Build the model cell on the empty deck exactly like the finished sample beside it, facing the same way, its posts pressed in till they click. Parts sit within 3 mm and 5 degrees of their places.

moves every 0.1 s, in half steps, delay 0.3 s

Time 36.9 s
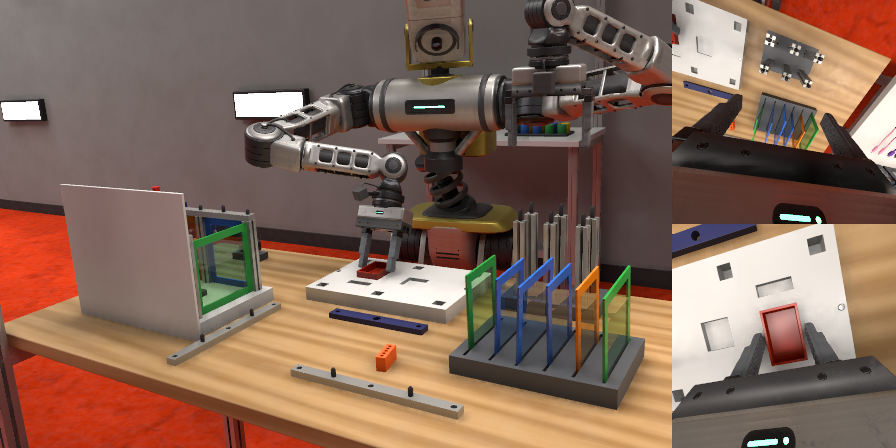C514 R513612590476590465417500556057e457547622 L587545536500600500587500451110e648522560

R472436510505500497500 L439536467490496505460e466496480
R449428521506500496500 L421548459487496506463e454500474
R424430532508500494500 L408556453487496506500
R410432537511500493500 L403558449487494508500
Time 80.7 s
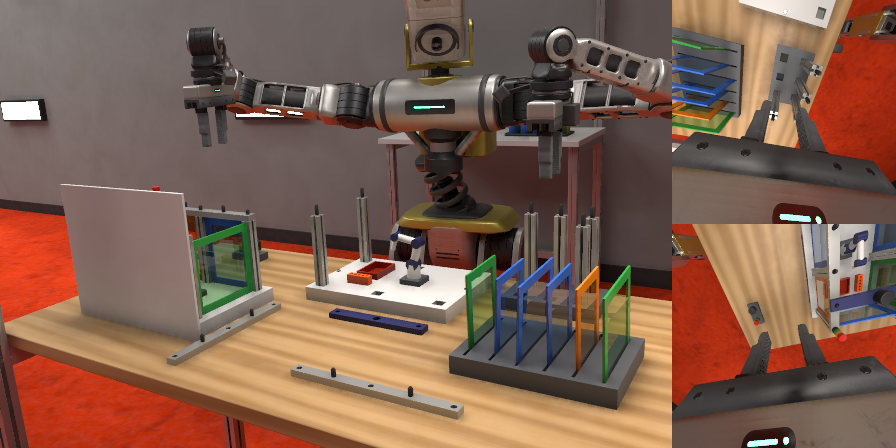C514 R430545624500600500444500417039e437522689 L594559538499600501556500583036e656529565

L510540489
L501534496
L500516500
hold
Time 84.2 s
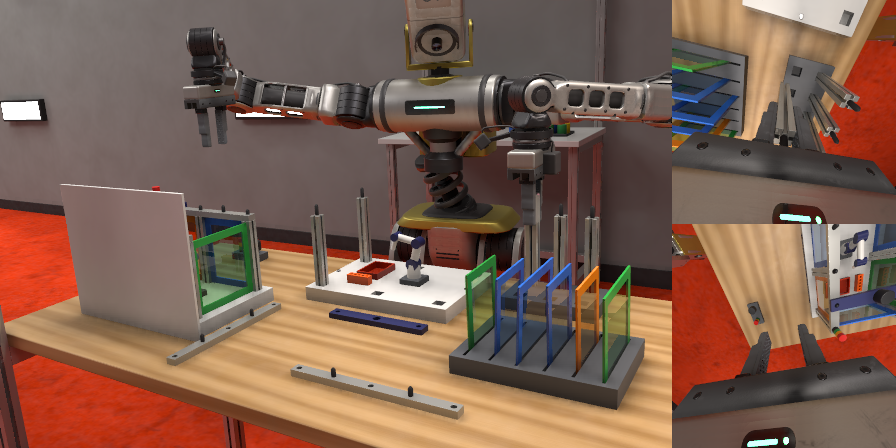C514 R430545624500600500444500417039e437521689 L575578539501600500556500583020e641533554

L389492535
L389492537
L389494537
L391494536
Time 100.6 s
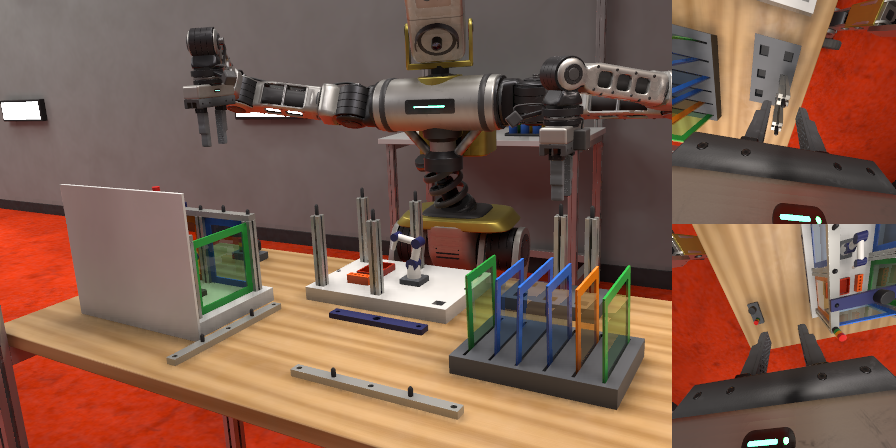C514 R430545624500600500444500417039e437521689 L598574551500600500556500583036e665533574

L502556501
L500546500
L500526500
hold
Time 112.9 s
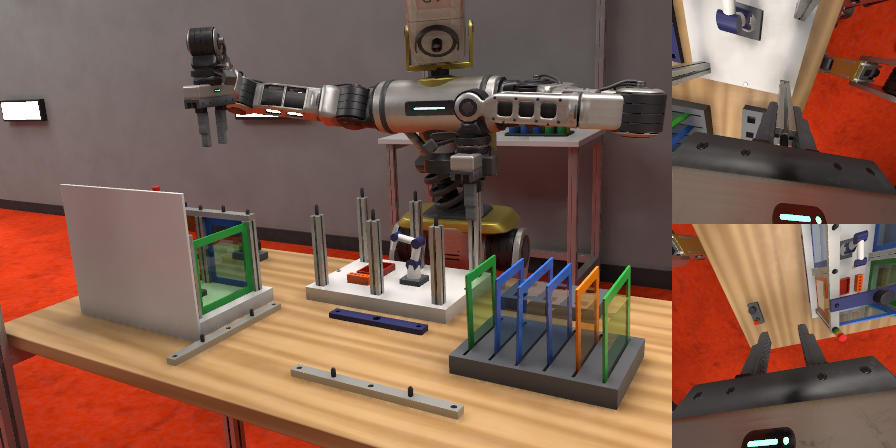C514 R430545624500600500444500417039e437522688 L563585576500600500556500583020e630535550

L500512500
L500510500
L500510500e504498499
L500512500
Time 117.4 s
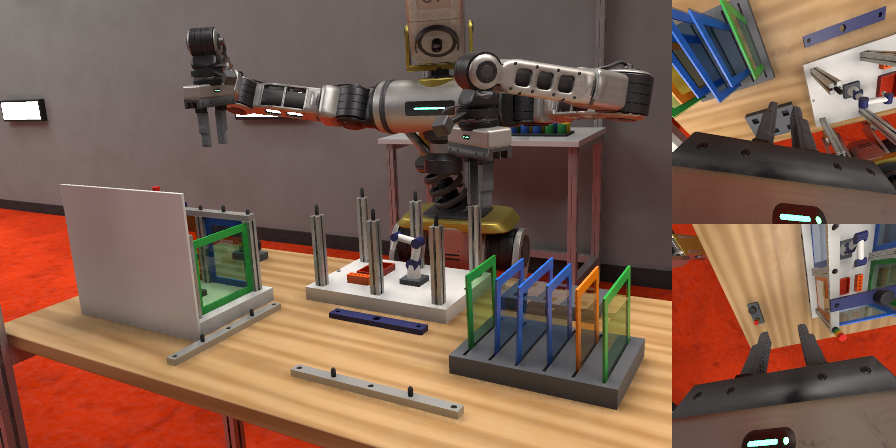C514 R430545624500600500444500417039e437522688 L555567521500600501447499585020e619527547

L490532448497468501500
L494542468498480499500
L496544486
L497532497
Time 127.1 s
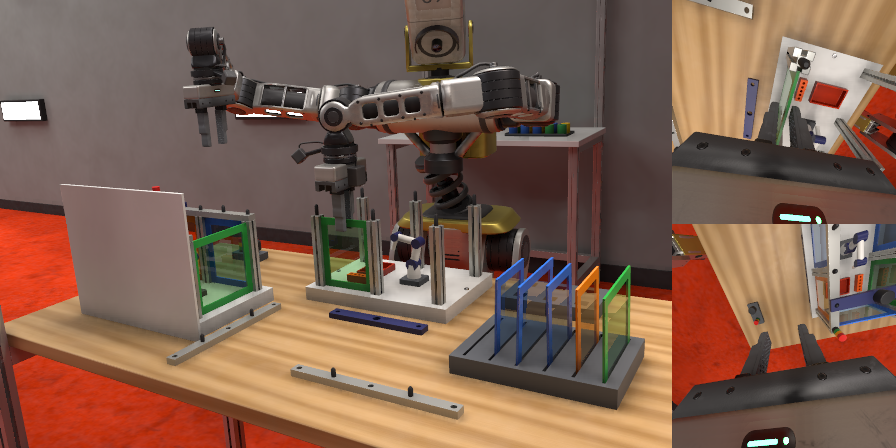C514 R430545624500600500444500417039e437522688 L499580567500600500555500583016e570520556

L527470469500480500500
L528482467501480498500
L531490464501478498500
L535492457500474500500
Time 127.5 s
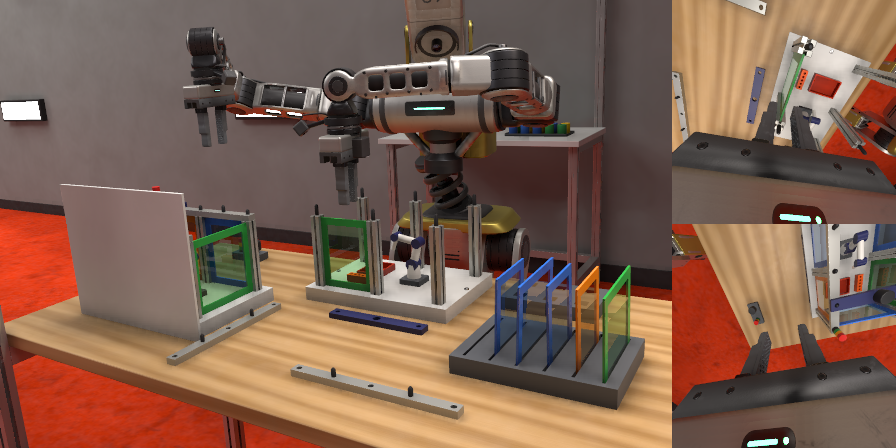C514 R430545624500600500444500417039e437522688 L503569562500600500546500589020e575514555

L535496459500474500500
L528498465500478500500
L532500462500476500500
L542500451500470500500
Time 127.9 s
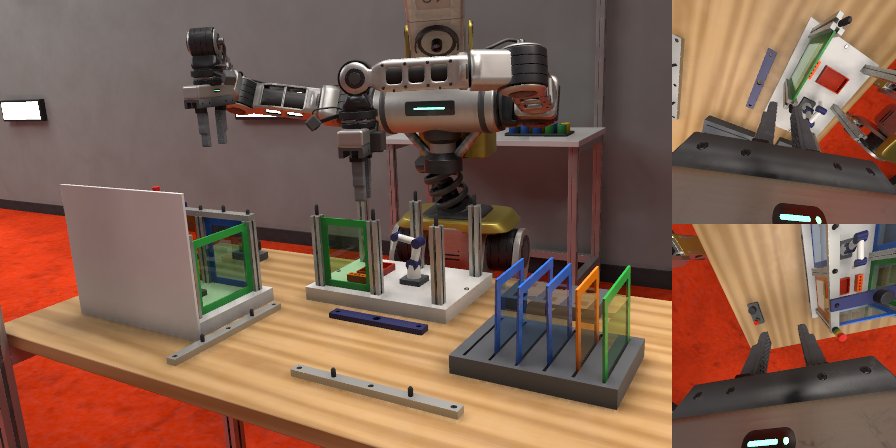C514 R430545624500600500444500417039e437522688 L510567554500600500529500596020e583514552

L555502436500462500500
L564504422501452498500
L571504414501446498500
L574502411500446500500
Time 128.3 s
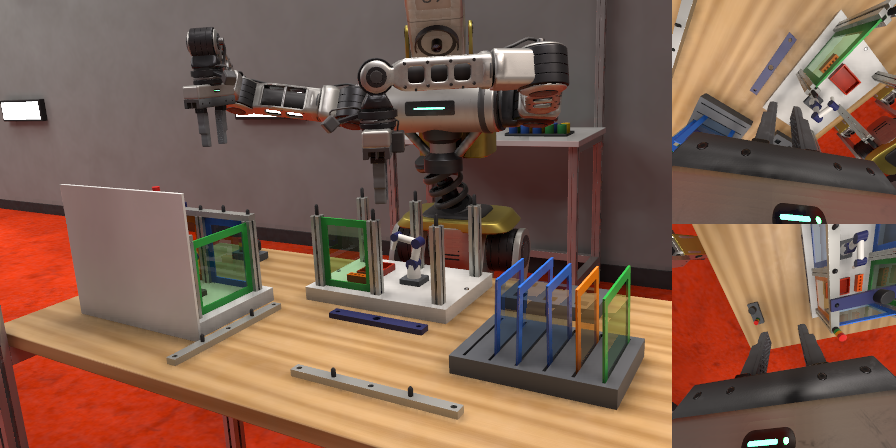C514 R430545624500600500444500417039e437522688 L520567543500600500506500600020e592514550

L576502411498446499500e552500496
L576504409498444499500e545500498
L574502409500444500500e536504499
L574502411500444500500
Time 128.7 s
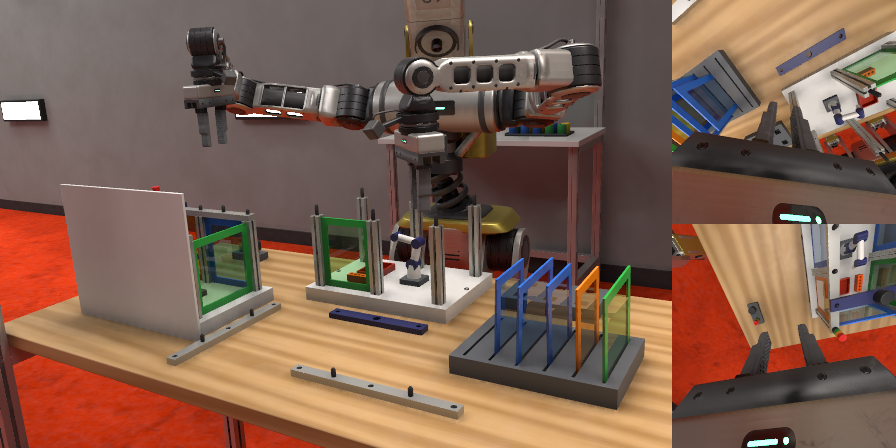C514 R430545624500600500444500417039e437522688 L536568524500600500465500594020e604515548

L569504420500450500500
L559508429498456499500
L546518444499466497500
L532532460501476498500
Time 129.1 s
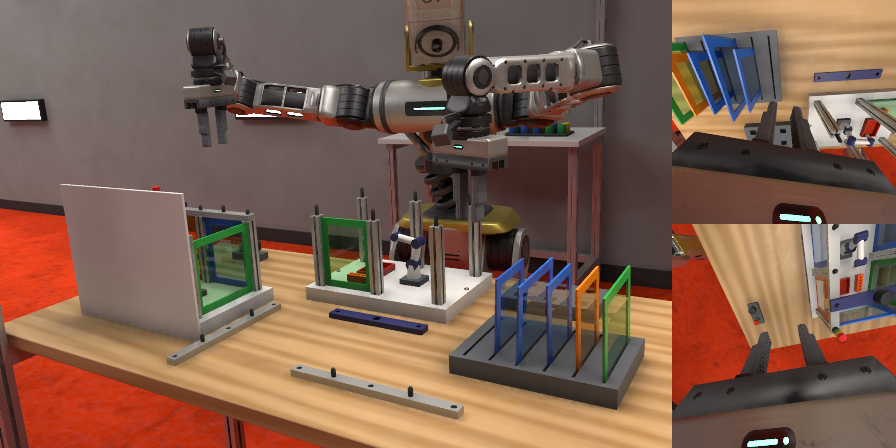C514 R430545624500600500444500417039e437522688 L553568505499600501430499571020e610517548

L518540478500486500500
L507542492
L501528498
L499512502
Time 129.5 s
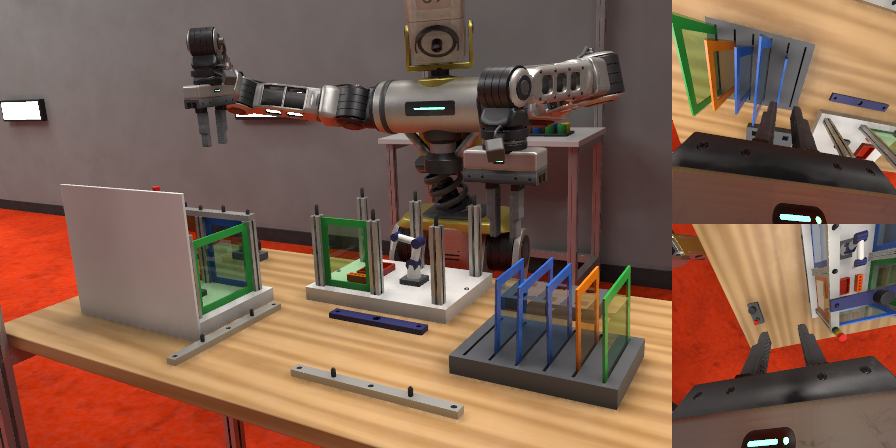C514 R430545624500600500444500417039e437522688 L560575495500600501417499556020e610520547

hold
hold
L499516497
L499534497
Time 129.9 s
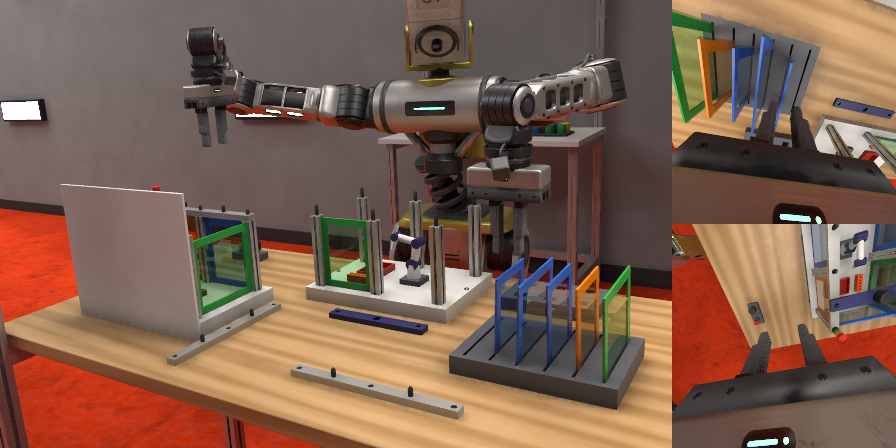C514 R430545624500600500444500417039e437522688 L561578495500600501417500555020e611522547

L499546497500502500500
L500550500
L500546500
L500536500
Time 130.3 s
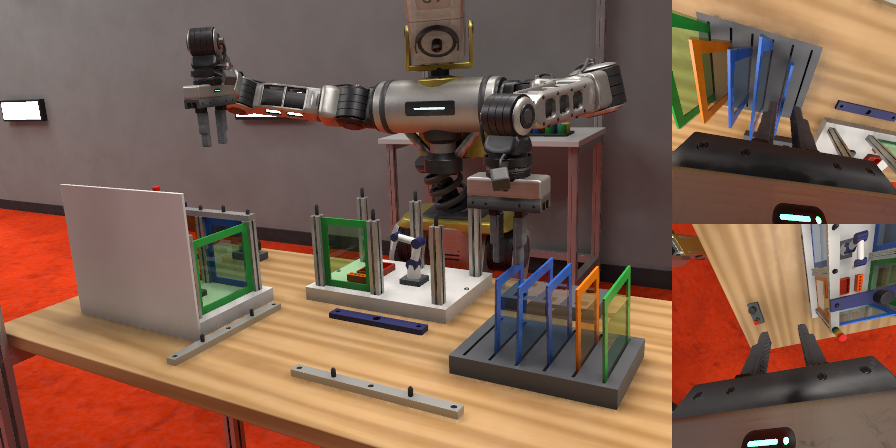C514 R430545624500600500444500417039e437522688 L560585495500600500417500556020e611525546

L500520500
L500506500
hold
L500500500500500500480
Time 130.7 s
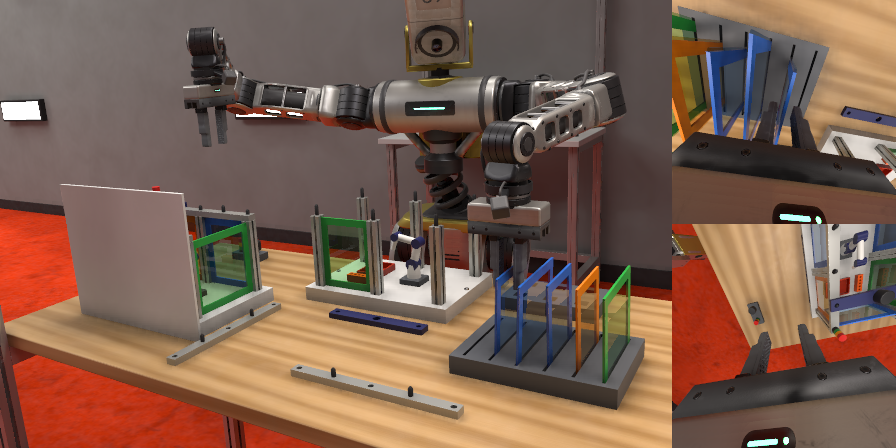C514 R430545624500600500444500417039e437522688 L560592495500600500417500556020e610528546

hold
hold
hold
hold
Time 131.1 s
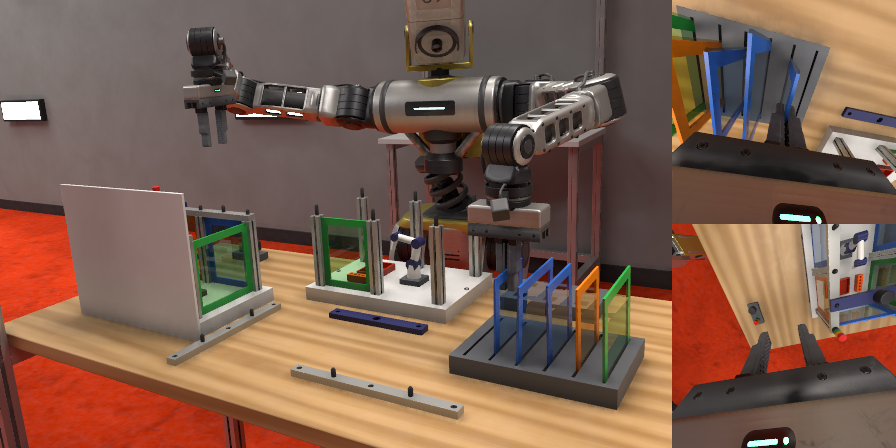C514 R430545624500600500444500417039e437522688 L560593495500600500417500556002e611529546

hold
L500476500
L500452500
L495432509500506500500
L487424519500516500500
L475424538500532500500
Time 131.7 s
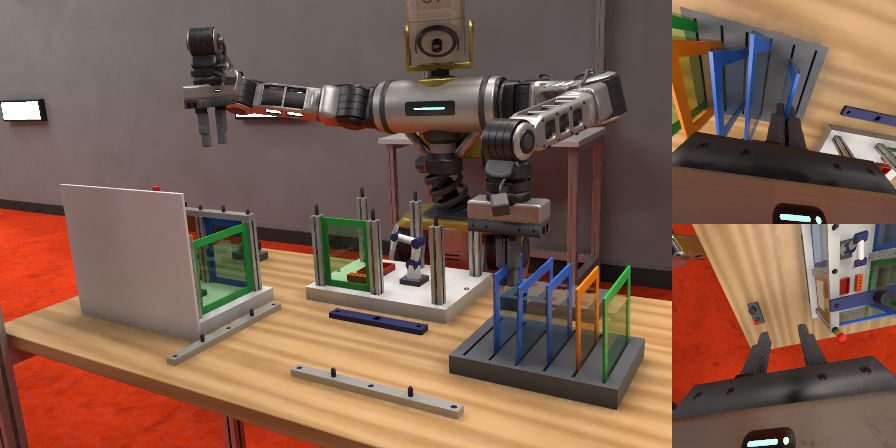C514 R430545624500600500444500417039e437522688 L560587495500600500417500556002e611526546

L464430558500548500500e506460508
L458432570500558500500e501460509
L453432577500560500500
L451434578500562500500
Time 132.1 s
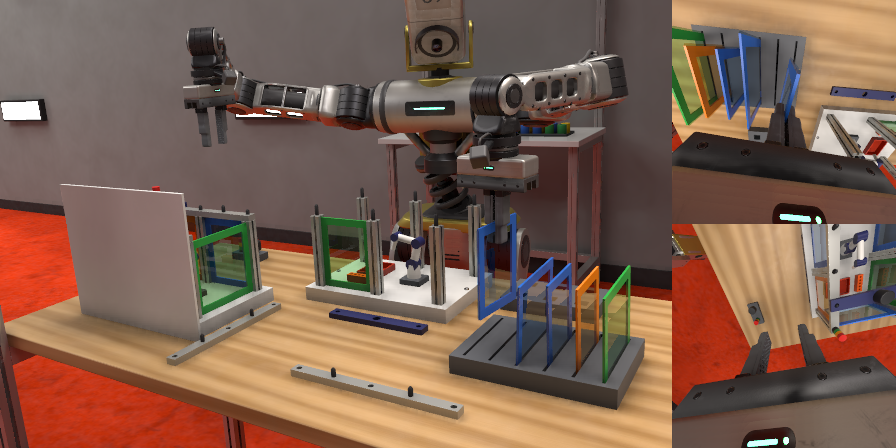C514 R430545624500600500444500417039e437522688 L555571503500600500433500574002e612518547

L451434577502564501500
L453434577503564499500
L453432577501562498500
L454436575500560500500
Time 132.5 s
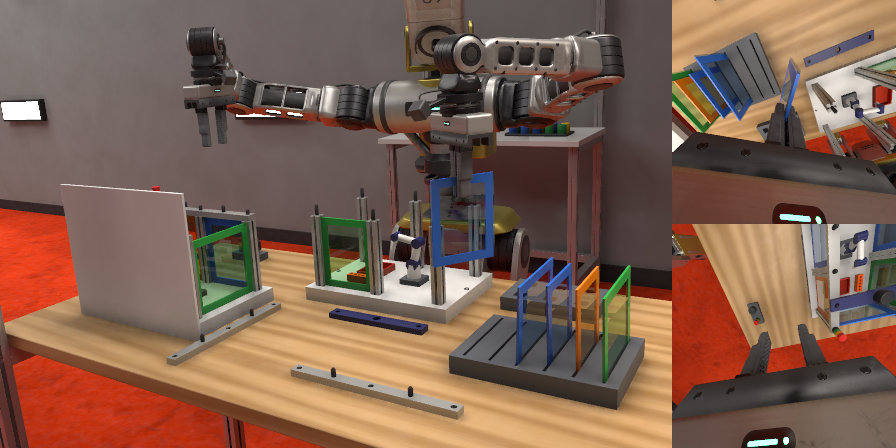C514 R430545624500600500444500417039e437522688 L545556520500600500475500597002e610511549

L455442572500558500500
L463454561502550501500
L469466549502540501500
L475476538500532500500
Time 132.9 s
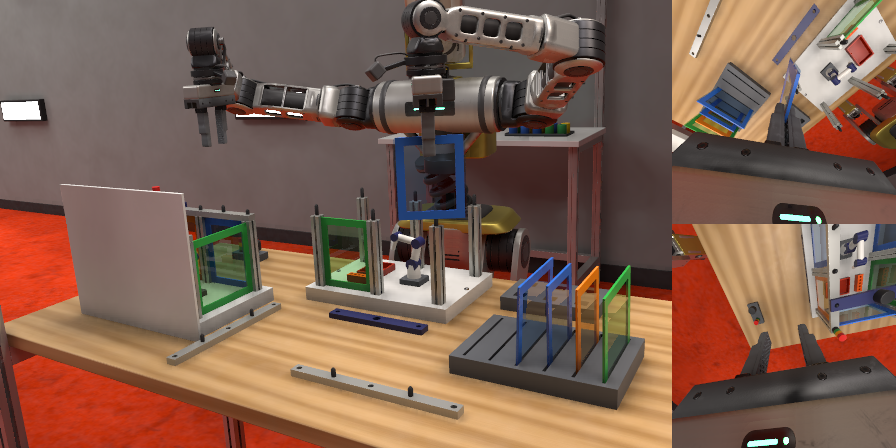C514 R430545624500600500444500417039e437522688 L534542537500600500522500598002e602504552

L479486533500526500500
L482502530500524500500e488494504
L485520527500522500500
L491534516502512501500
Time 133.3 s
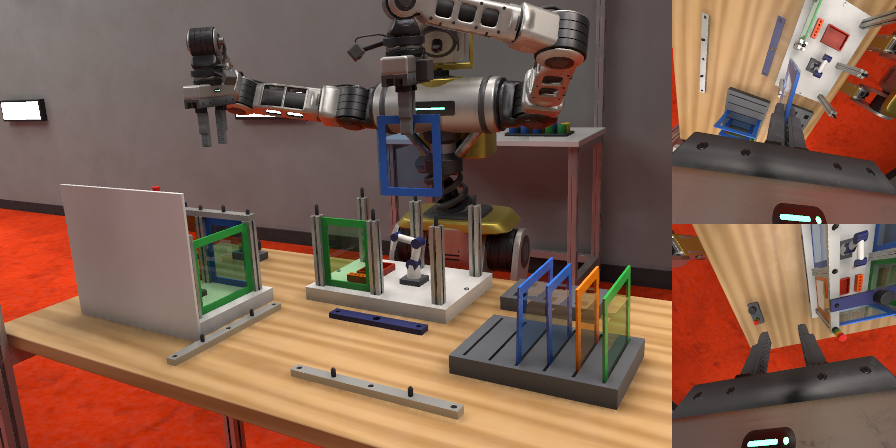C514 R430545624500600500444500417039e437522688 L528536546500600500546500589002e597502554

L496540505502504501500
L500526500
hold
L500500500
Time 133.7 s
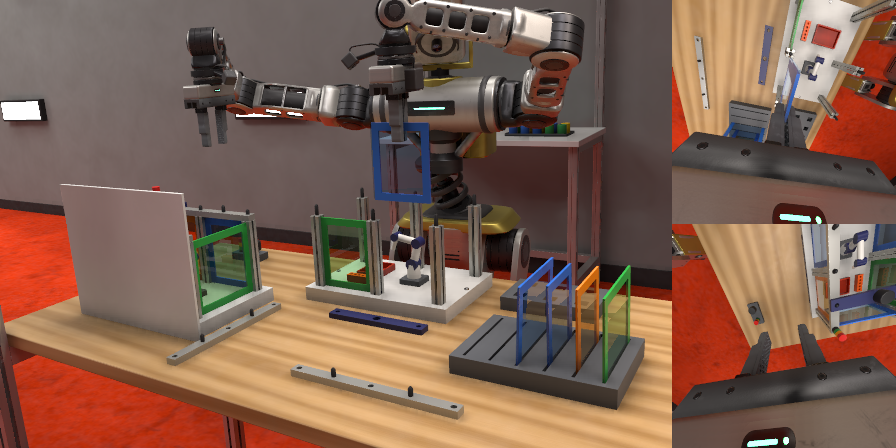C514 R430545624500600500444500417039e437522688 L526543550500600500556499583002e596504553

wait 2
L501502498
L501506498
L501510498
L500510500
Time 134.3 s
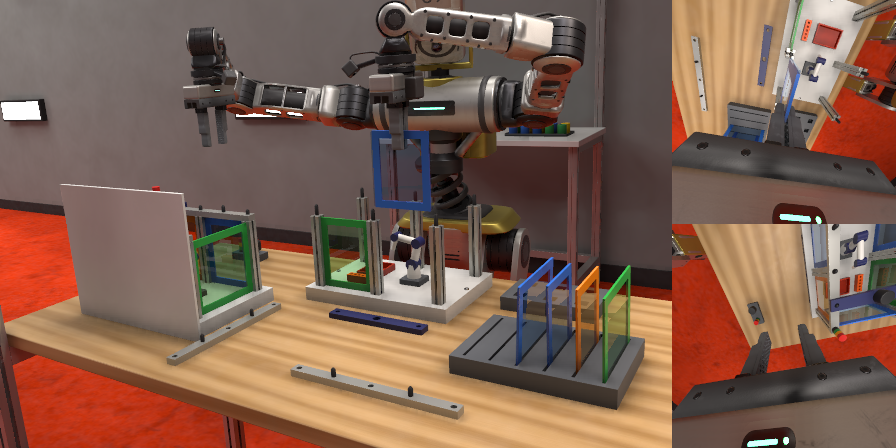C514 R430545624500600500444500417039e437522688 L526544550500600500556500583002e596505552

L500510500
L500510500
L500512500
L500512500
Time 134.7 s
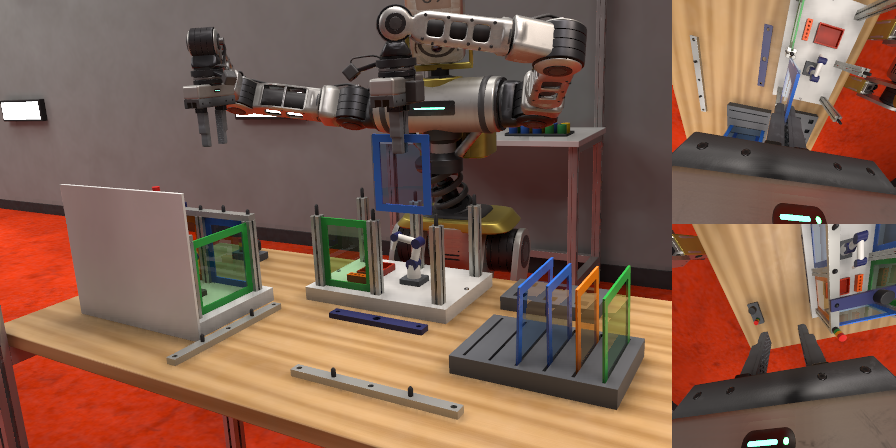C514 R430545624500600500444500417039e437522688 L526546549500600500556500583002e596506552

L500510500
L500510500
L500512500
L500512500
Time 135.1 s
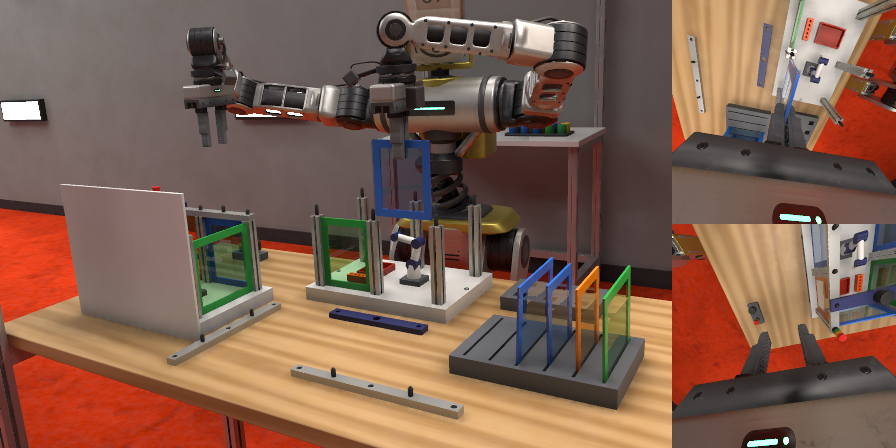C514 R430545624500600500444500417039e437522688 L526549549500600501556499583002e597507551

L500510500
L500510500
L500508500
hold
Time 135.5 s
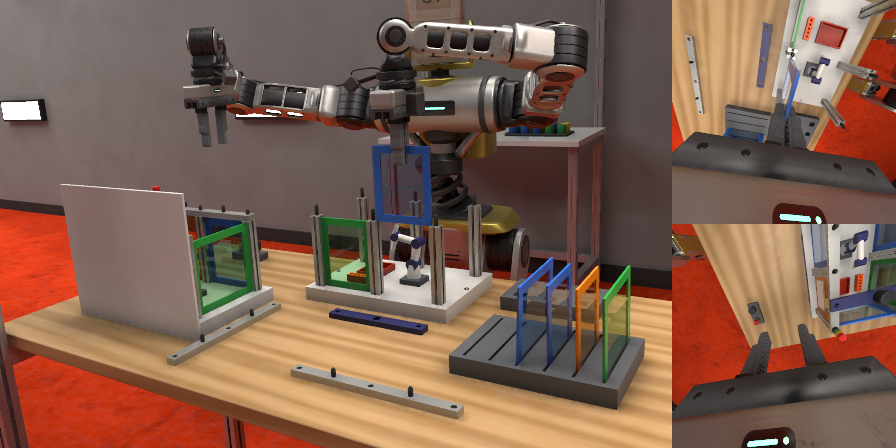C514 R430545624500600500444500417039e437522688 L526551549500600500556499583002e597508551

hold
L500502500
L500518500
L500540500
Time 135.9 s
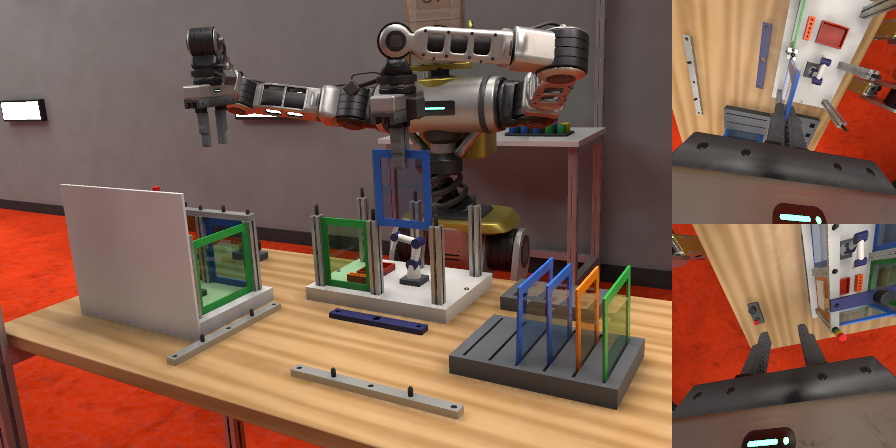C514 R430545624500600500444500417039e437522688 L526553549500600501556499583002e597508551

L500556500
L500566500
L500570500
L500570500e500524494
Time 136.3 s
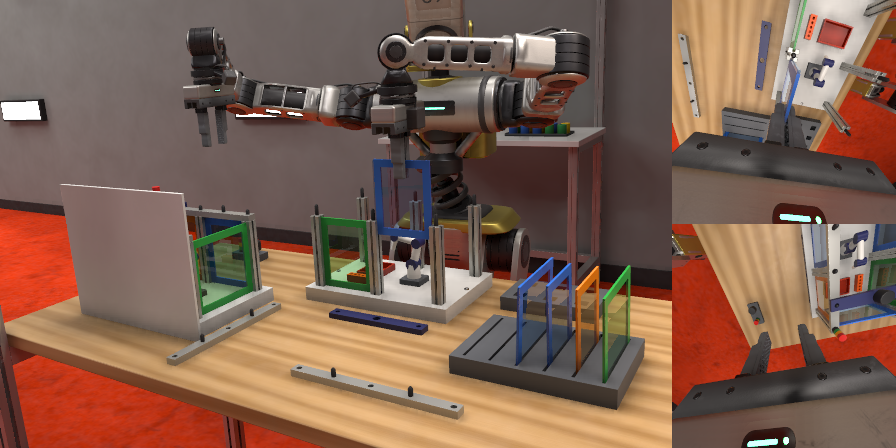C514 R430545624500600500444500417039e437522688 L526561549500600501556499583002e598512549

L500568500
L500564500
L500552500
L501536498
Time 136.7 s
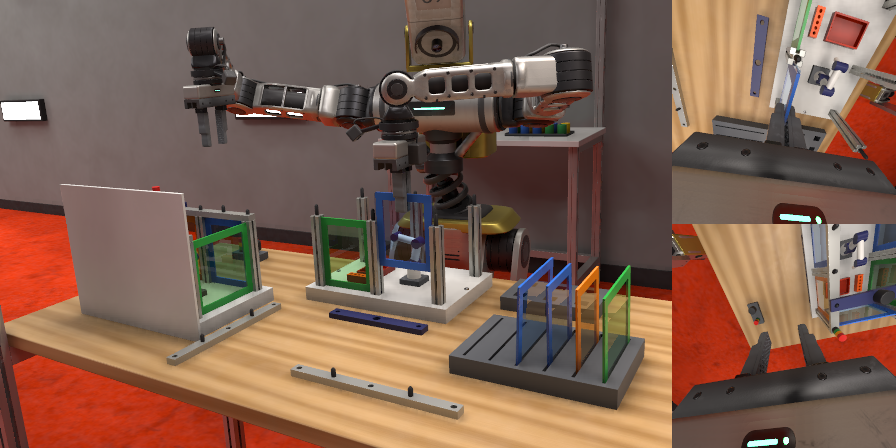C514 R430545624500600500444500417039e437522688 L526576549500600500556499583002e598518548

L500526500
L500524500
L498514499
hold
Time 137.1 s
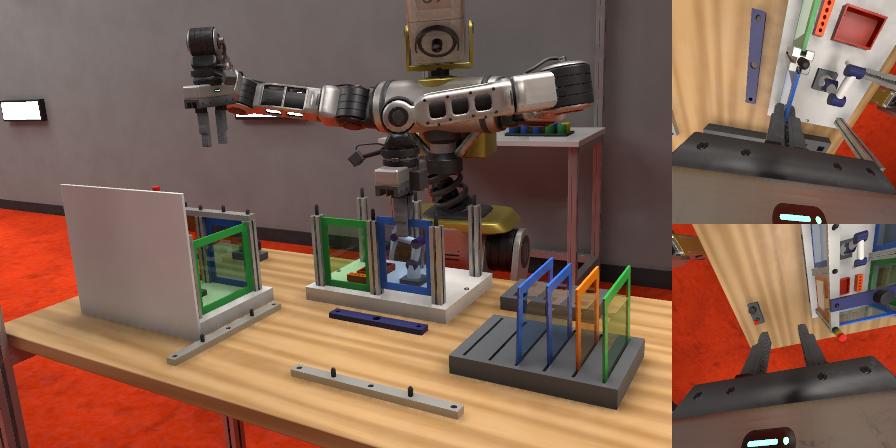C514 R430545624500600500444500417039e437522688 L526585549500600500556500583002e598523547

hold
L501502498500500500514
hold
hold
hold
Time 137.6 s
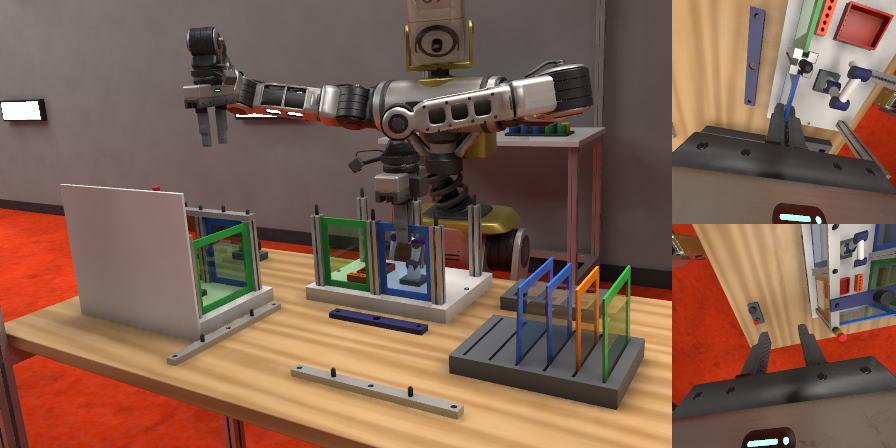C514 R430545624500600500444500417039e437522688 L526587549500600500556499583002e597523547

L499496502
L500480500
L500458500
L501436498500498500500
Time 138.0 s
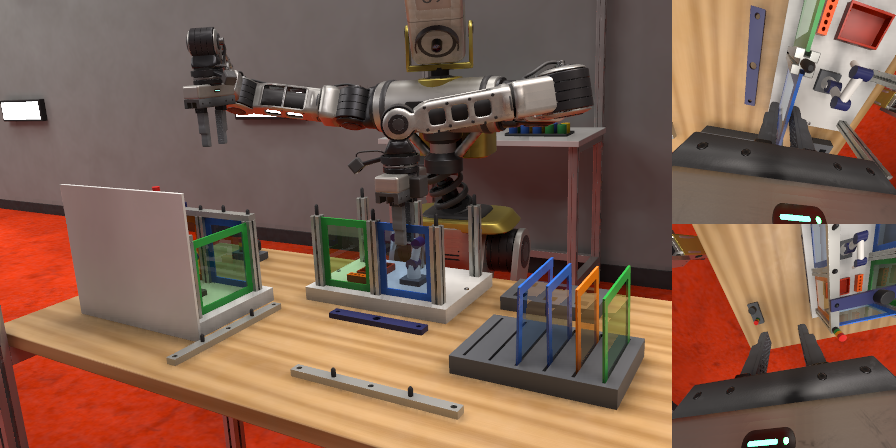C514 R430545624500600500444500417039e437522688 L526587549500600500556499583016e597523547

L504424493500494500500
L515438482500486500500
L523460470500478500504
L524478466500474500500
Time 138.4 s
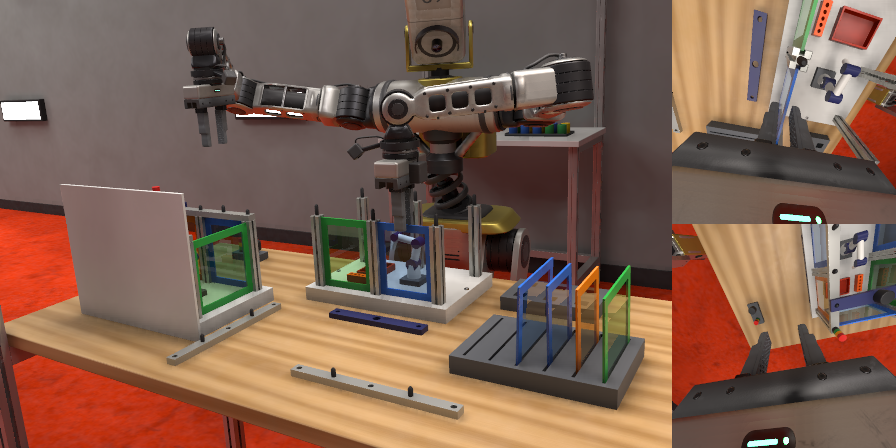C514 R430545624500600500444500417039e437522688 L526576549500600500555500584016e598518548

L522486465500474500500
L525490464500472500500
L528494461500470500500
L527496463500472500500
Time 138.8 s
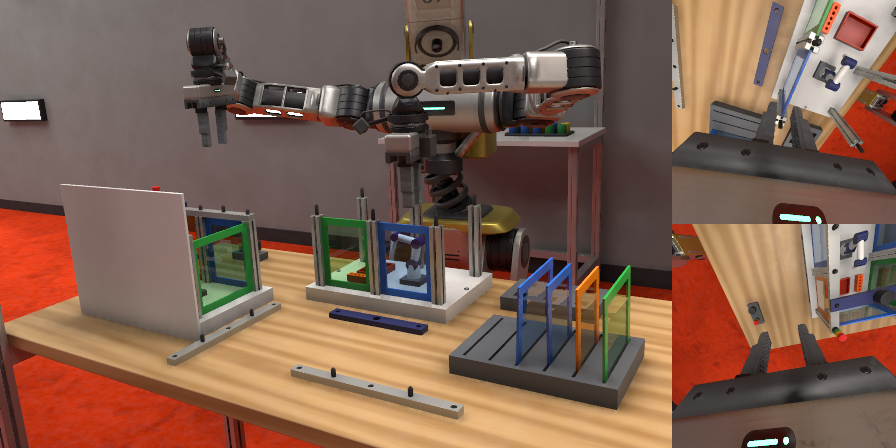C514 R430545624500600500444500417039e437522688 L531568543500600500540500592020e603516548

L524500466500476500500e516494501
L528502459500470500500
L536500449500460500500
L545502435500452500500
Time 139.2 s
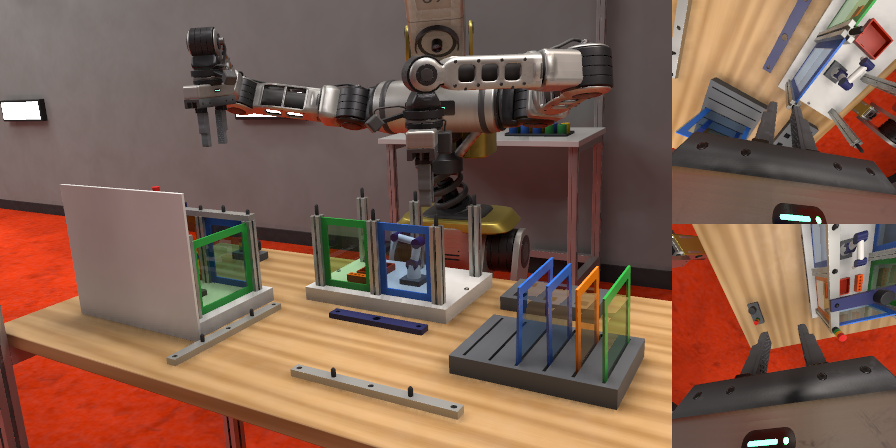C514 R430545624500600500444500417039e437522688 L537567534500600500519500598020e608515548

L552504425498446499500
L556504421499442497500
L556502420501440498500
L554502419500440500500
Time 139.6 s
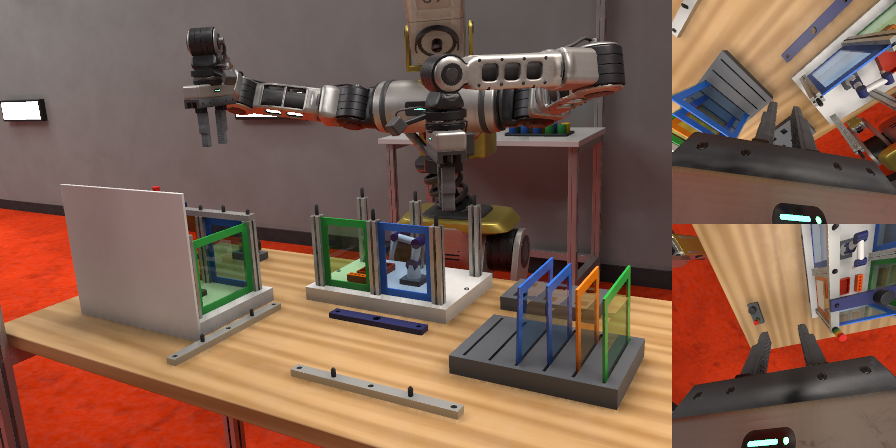C514 R430545624500600500444500417039e437522688 L545567522499600500487500599020e613516548

L556504420500440500500
L554506425498444499500
L547510434498450499500
L535522446498462499500
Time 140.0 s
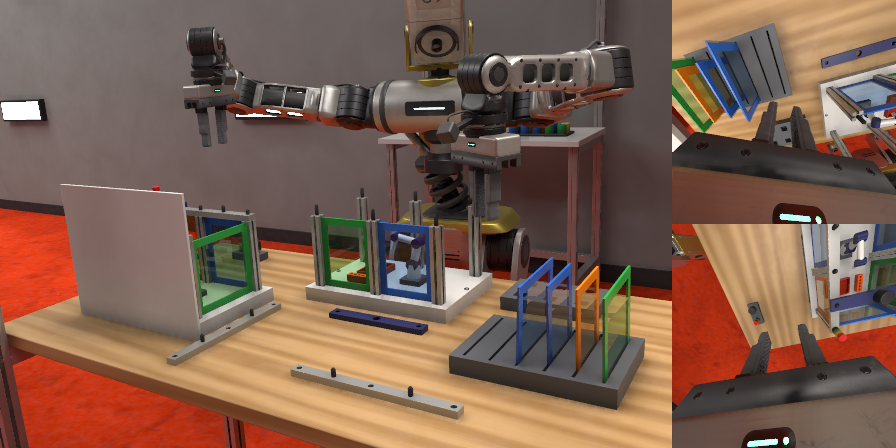C514 R430545624500600500444500417039e437522688 L558568504500600501444499583020e615518548

L523534463500474500500
L513542481500486500500
L504540495
L500524500498500499500
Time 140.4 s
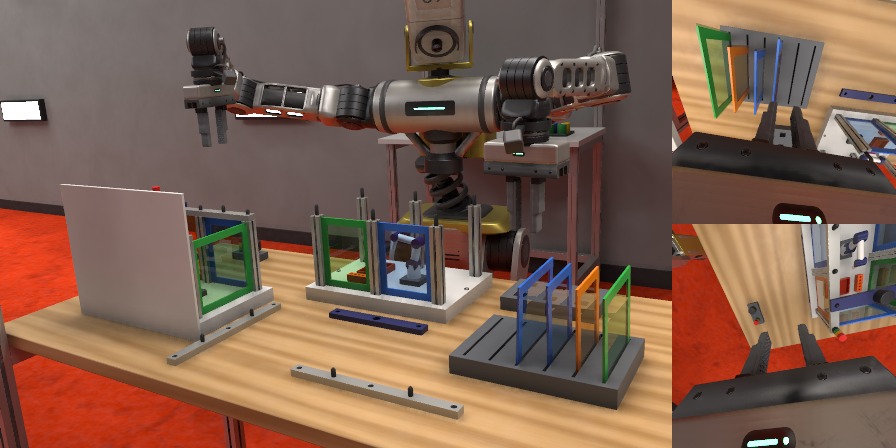C514 R430545624500600500444500417039e437522688 L568572491500600501419500559020e612521547

L500508500
hold
hold
L500518500
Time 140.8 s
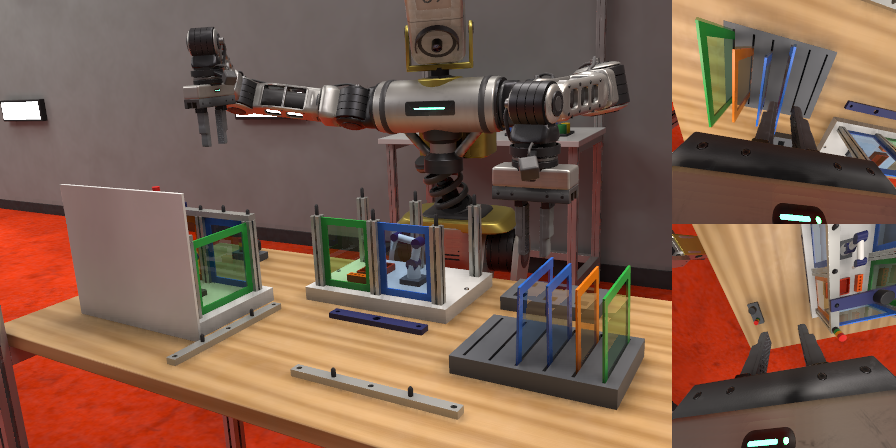C514 R430545624500600500444500417039e437522688 L569578489500600500417500556020e612524547

L500536500
L500546500
L499548502
L497546501
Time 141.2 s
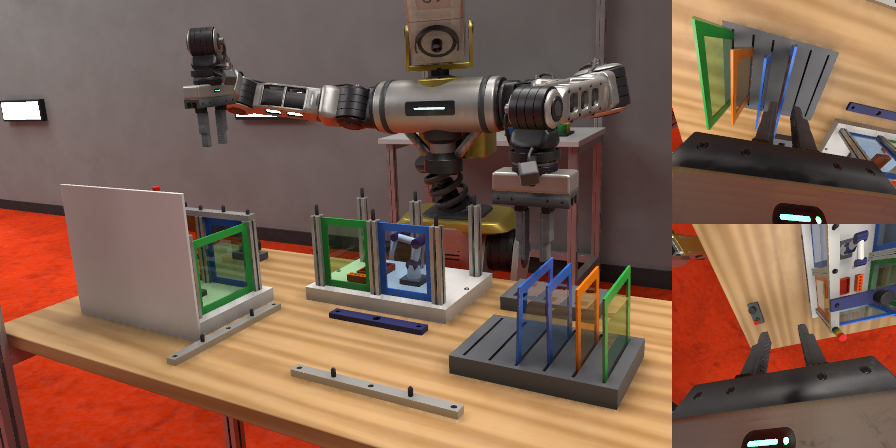C514 R430545624500600500444500417039e437522688 L569582489500600500417500556020e613525546

L500538500
L500520500
L500506500
hold
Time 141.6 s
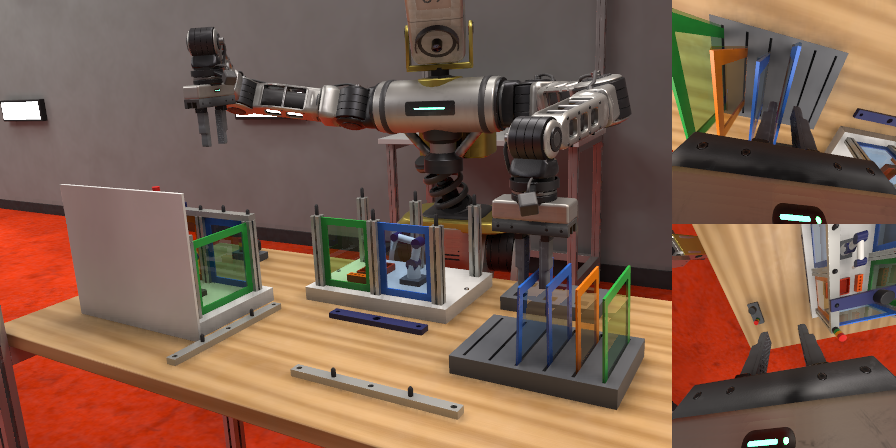C514 R430545624500600500444500417039e437522688 L569592490500600500417500556020e613530546

L500500500500500500480
hold
hold
hold
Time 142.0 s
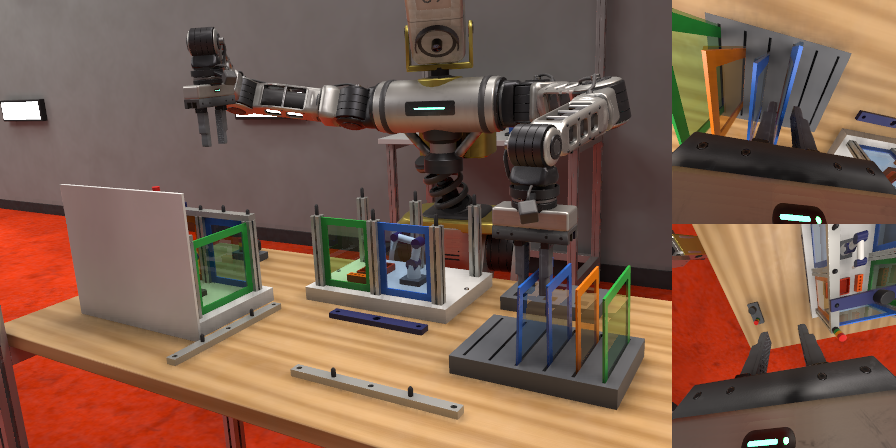C514 R430545624500600500444500417039e437522688 L569593490500600500417500556003e613530546

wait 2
L500478500
L499454502e501472503
L494436506
L487426519
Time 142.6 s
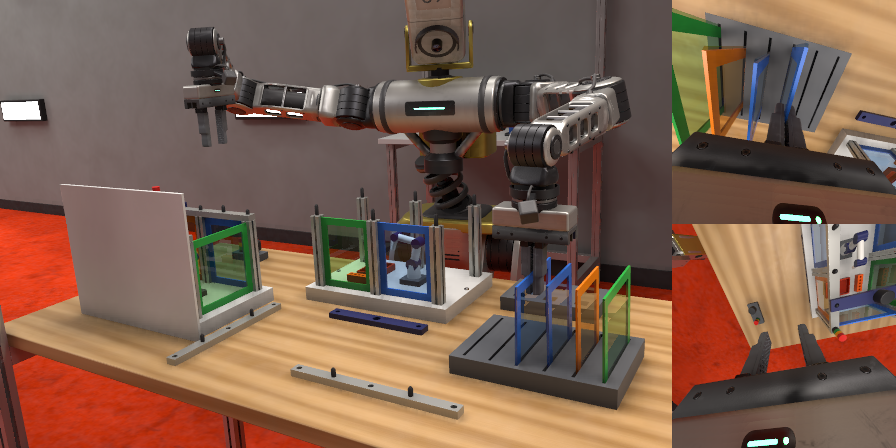C514 R430545624500600500444500417039e437522688 L569591490500600500417500556002e613529546

L472422541
L458422564
L450424576
L446428581
